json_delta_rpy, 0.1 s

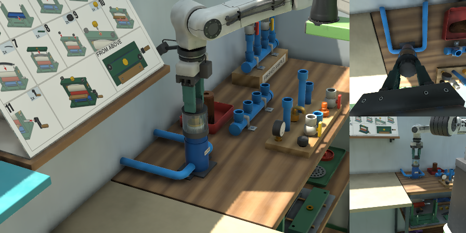R 842 10 193, 0 0 -100, 19 -98 0, 41. Base. Camera 85 1080 849, 54 -70 -47, -81 -58 -5

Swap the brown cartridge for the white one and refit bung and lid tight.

{"arm": {"position": {"x": -0.8, "y": 0.4, "z": -2.2}, "grip": 0.33}}
